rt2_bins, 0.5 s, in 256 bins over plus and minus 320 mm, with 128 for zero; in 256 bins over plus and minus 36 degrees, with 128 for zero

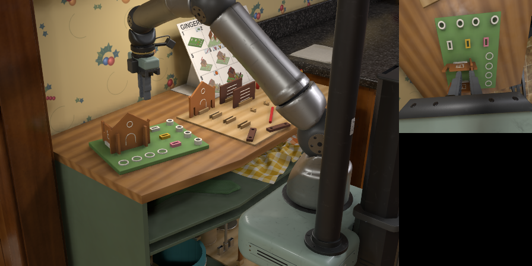R 634 -11 166, 0 0 -100, -96 27 0, 15. Base. Camera -479 1015 748, 60 -68 -43, -75 -66 -1

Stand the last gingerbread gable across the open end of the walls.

0 128 128 128 128 128 128 220 128 83 128
